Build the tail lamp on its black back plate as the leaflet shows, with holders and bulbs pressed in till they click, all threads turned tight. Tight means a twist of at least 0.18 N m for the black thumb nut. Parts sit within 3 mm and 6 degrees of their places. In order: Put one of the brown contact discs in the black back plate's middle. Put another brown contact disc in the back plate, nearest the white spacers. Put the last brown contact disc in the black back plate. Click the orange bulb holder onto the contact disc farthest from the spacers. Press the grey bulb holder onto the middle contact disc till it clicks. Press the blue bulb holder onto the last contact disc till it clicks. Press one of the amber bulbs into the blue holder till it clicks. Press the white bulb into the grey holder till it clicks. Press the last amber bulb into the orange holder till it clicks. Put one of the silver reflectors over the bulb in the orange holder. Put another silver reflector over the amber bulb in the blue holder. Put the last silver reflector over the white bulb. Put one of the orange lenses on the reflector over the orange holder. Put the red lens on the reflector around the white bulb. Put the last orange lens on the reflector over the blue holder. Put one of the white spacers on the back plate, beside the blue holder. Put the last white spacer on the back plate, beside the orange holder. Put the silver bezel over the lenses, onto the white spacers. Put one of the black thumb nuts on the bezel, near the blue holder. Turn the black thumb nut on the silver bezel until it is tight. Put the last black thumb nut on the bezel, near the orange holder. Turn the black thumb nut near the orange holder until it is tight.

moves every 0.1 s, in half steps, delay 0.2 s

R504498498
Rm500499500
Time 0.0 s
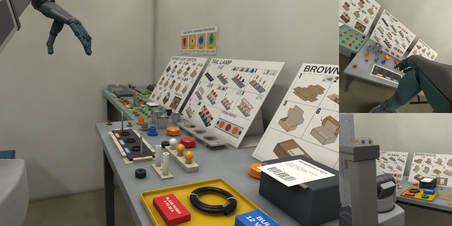C513 R426501452500600499600500509093t515490622i521603619m504605623r487605619l472601598e402462424

Ri498500500m500485501r500493502l500498501
Ri496500500m500461494r500464501l501481507
Ri495500500m501443477r501442485l504457503
Rm502450466r503440464l509440482
Rm502472471r504463462l509453467
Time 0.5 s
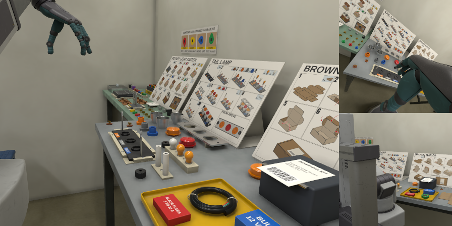C513 R426501452500600499600500509079t515490622i517603619m504565617r487569620l473580605e402462424

Rr503485473
Rm501497494l502495488
Rm500499498r500499495l502498494
R512498496t500504500i500497501r500500497
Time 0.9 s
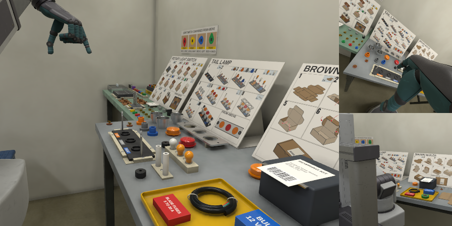C513 R426501452500600499600500509065t515490622i516603619m506537588r491532581l481533574e402462424

R527496495500502500500t500508500i499494502
R554496492500504500500t500510500i499491502
R581498486500506500500t500510499i499490502
R598502480500508500500t500510496i500491498
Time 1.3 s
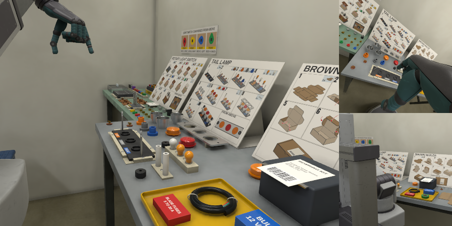C513 R432500451500600499600500508054t515498622i515597620m506537587r491532578l482532571e407462423

R604504474502508499500t500511489i500491493
R605506467502508499500t500510487i500491488
R602508462500510500500t501509489i501491487
R599510456499510498500t501509493i502491491
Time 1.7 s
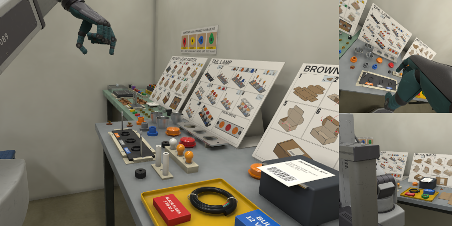C513 R454501446499600500600501502033t515512612i515584614m506537587r491532578l482532571e425463420

R599510452501508497500t501510495i502490495
R595512445501508497500t501510497i501490498
R593514441499510498500t501508499i501494500
R589516437499510498500t501504500i501495500
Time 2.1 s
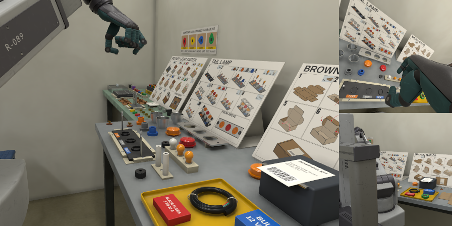C513 R475504436499600500600501495015t517524604i517572605m506536587r491532578l482532571e442466412

R587516434501510497500t500501500i500496500
R582516429499510498500
R579518427499510498500t500502500i500498500
R578520425499510498500t500501499i500497499m500500499
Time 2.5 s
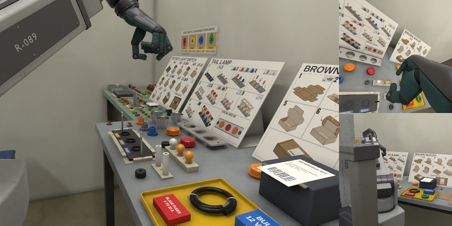C513 R494507423499600500599501488009t517527604i518567605m506536587r491532578l482532571e457469402

R577520423499510498500t500505498i501493497m500498496r500499496l501500497
R573520420499510498500t500499500i500500499m500499500r500499500l500501500
R572520419499508498500t500500501i499502501m500500501r500500501
R571522420499508498500t500499501m500501502
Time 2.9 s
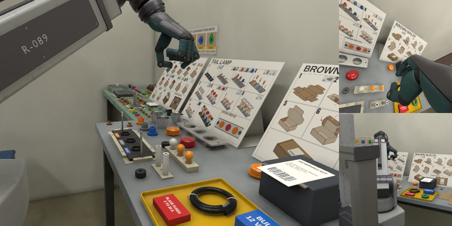C513 R510512406499600500598501481003t517531603i518562604m506535585r492531577l482532569e470473390

R570524418499510498500i500502501l501500501
R569526416499510498500i500501500
R568528419499510498500
R568528419499510498500
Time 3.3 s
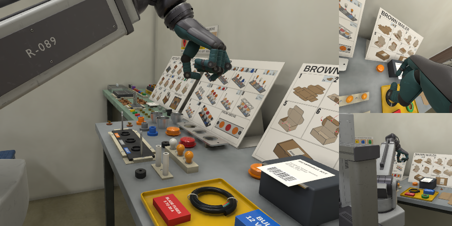C513 R525517389499600500597501475006t517530604i518566605m506536587r492531579l482533570e482478377

R568530419499508498500
R567532417499508498500
R566534420499510498500
R567536421499510498500
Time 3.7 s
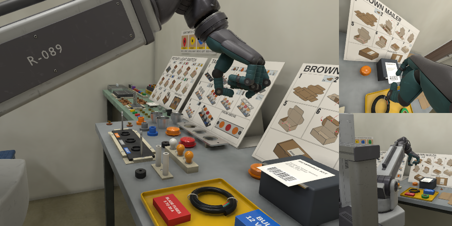C513 R540524371499600500595501468006t517530604i518566605m506536587r492532579l482532570e493483364

R568540423499508498500
R569544425499508498500
R569546429499510498500
R568552432499508498500
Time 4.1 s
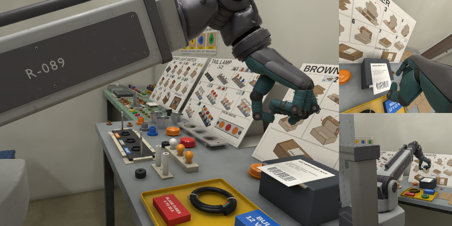C513 R554533355499600500593501462006t517530604i518566605m506536587r492532579l482532570e506490353

R568558437499508498500
R567564442499508498500
R562570447499508498500
R554578456499506498500
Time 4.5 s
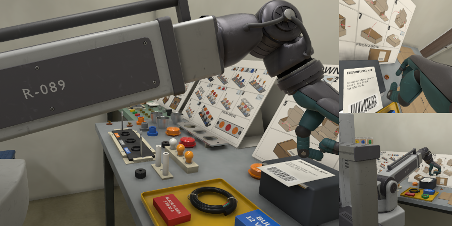C513 R569545341499600501590501457006t517530604i518566605m506536587r492532579l482532570e519500344

R544586468499504498500
R530576480
R515556490499502498500
R504532495
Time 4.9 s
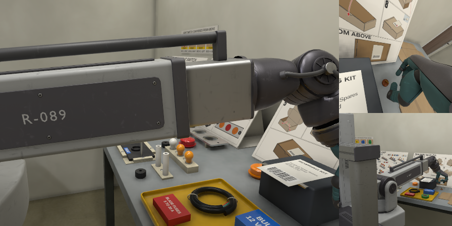C513 R578562334499600500589501454006t517530604i518566605m506536587r492532579l482532570e528513339

R502512499
hold
hold
R500508500t500502500i500498500
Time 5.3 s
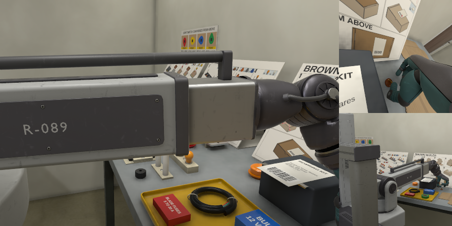C513 R579567334500600500588500453006t517530604i518566605m506536587r492532579l482532570e528517339

R499516503t500505500i500495499
R499520503
R499520503i501495499
R500514500t500502500i501495499
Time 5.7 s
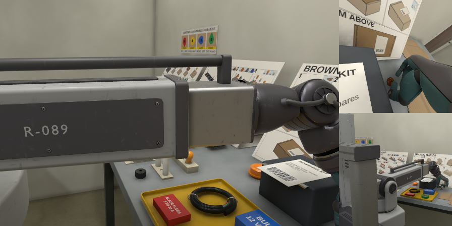C513 R578569334500600500588500453001t517533604i518562604m506536587r492532579l482532570e528519339

R501508497
R501504497t500502500i500496499
Rt500503500i500496499
Rt500503500i500496499
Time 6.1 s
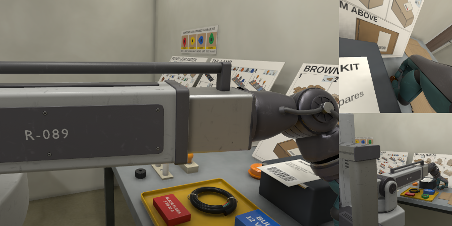C513 R578572334500600500588500453000t517536604i519557603m506536587r492532579l482532570e528521339

Rt500503500
Rt500503500
Rt500499500r500500499
Rt501501498i501497498m500500498r500499498l500500499
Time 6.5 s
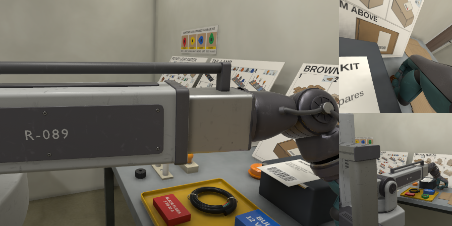C513 R578572334500600500588500453000t517539604i519554603m506536587r492532579l482532570e528521339

Rt501503497i501495497m500498496r500499496l501499496
Ri501496498m500498496r500499496
Rt500504498m500498496r500499496l502499496
Rm500498496r500499496l502500496
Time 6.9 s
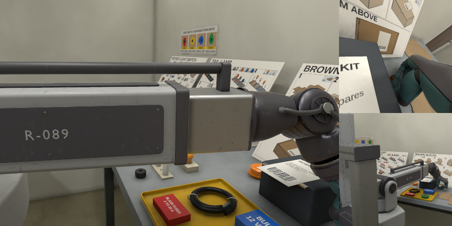C513 R578572334500600500588500453000t518539603i520552602m506535583r492531575l482532567e528521339

Ri500497498m500499496r500499496l501500496
Ri500496498m500499496r500499496l501499496
Rt501504498m500499496r500499496l500499496
Rm500499496r500499496
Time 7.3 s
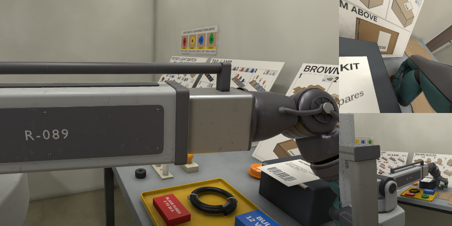C513 R578572334500600500588500453000t517539603i520552602m507533578r492529571l483531562e528521339

Rm500499496r500499496l500500498
hold
Rm500500497r500500497
hold
hold
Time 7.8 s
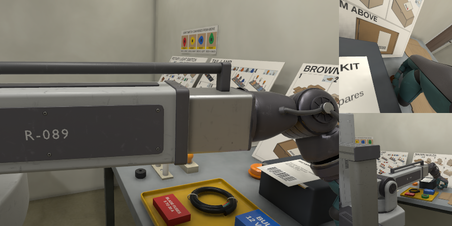C513 R578572334500600500588500453000t517539603i520552602m507532573r492528567l483530558e528521339

R504500498
hold
hold
hold
R500486500
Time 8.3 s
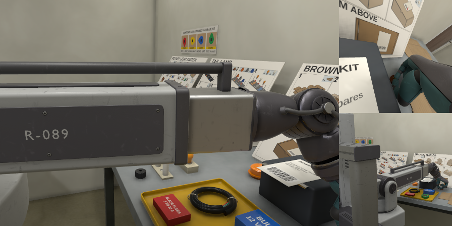C513 R579572334500600500588500453000t517539603i520552602m507532572r492528566l483530558e528521339

R498468501
R495444507500498500500
R491424516500494500500
R481420537500488500500
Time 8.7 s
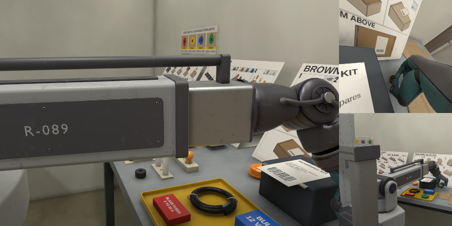C513 R578564335500600500589500454000t517539603i520552602m507532572r492528566l483530558e527515340

R473430555500482500500
R468448571500478500500
R465466584501476502500
R464484587501474502500
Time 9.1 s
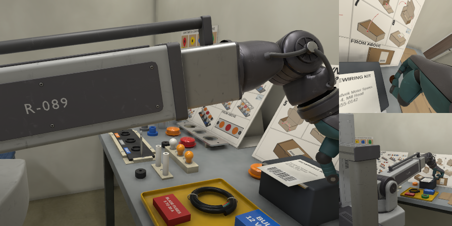C513 R572549346501600500594499465000t517539603i520552602m507532572r492528566l483530558e521503346

R467496583501474502500
R476504562502480499500
R486506537502488499500
R493504517
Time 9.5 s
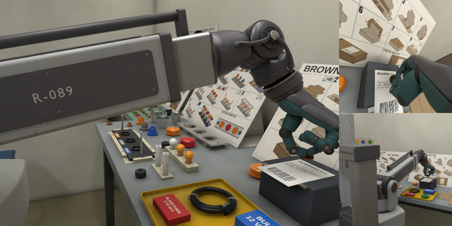C513 R565547363501600499598499482000t517539603i520552602m507532572r492528566l483530558e514501356

hold
R502500499501500502500
hold
hold
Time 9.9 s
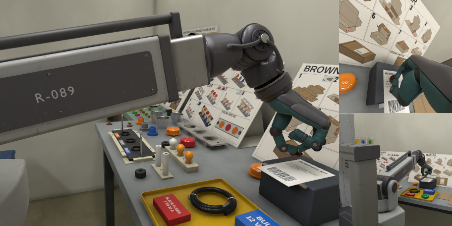C513 R564547366500600500599500484000t517539603i520552602m507532572r492528566l483530558e513502357

hold
B495503500
B487507500
B478512500
B469518500
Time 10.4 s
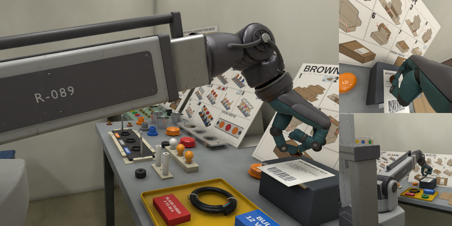C513 R563548366500600500599500484000t517539603i520552602m507532572r492528566l483530558e510502358

B462522499
B456525499
B451528500
B447530500
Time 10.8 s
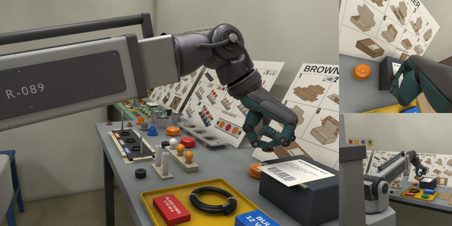C513 R547547373500600500599500484000t517539603i520552602m507532572r492528566l483530558e494502366

R500500500 B445531499
B446531499
B447530499
B450529499
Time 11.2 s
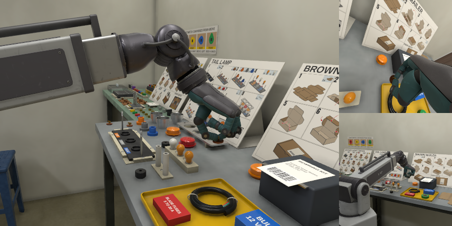C513 R523547384500600500599500484000t517539603i520552602m507532572r492528566l483530558e469502377

B455526500
B460522500
B467518500
B476514500
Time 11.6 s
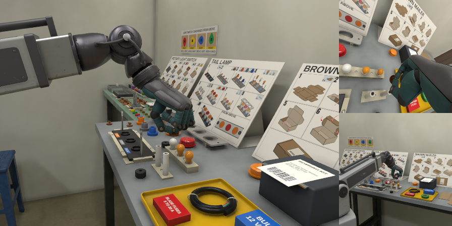C513 R501547394500600500599500484000t517539603i520552602m507532572r492528566l483530558e448502386

B486508500
hold
hold
hold
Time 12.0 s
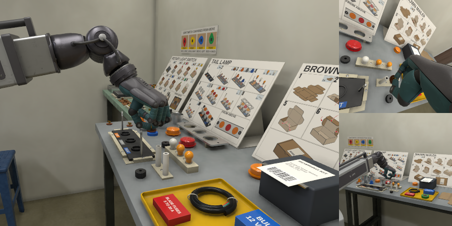C513 R491547398500600500599500484000t517539603i520552602m507532572r492528566l483530558e441502390

hold
R495500512500496500500
R488502529500490500500
R477504555500484500500
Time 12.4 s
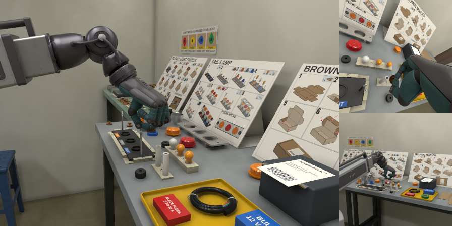C513 R491547398500600500599500484000t517539603i520552602m507532572r492528566l483530558e440502390

R468508576500478500500
R463514588501474502500
R461520589501472502500
R461528589503472501500
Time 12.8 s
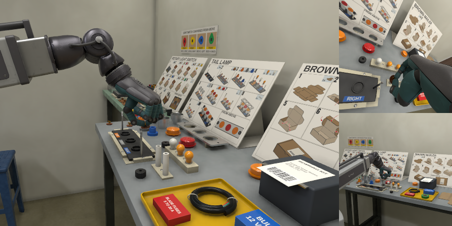C513 R485549412500600499600500498000t517539603i520552602m507532572r492528566l483530558e435503399

R464536585503474501500
R469550573501478502500
R475562556500482500500
R487554532502490499500
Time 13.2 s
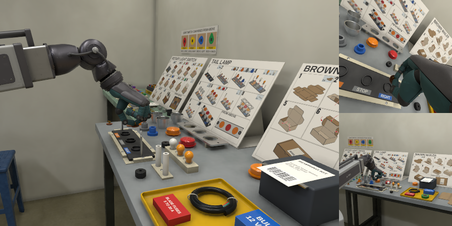C513 R477556431500600499598500518000t517539603i520552602m507532572r492528566l483530558e429510410

R496538509503496501500
R500520500
hold
hold
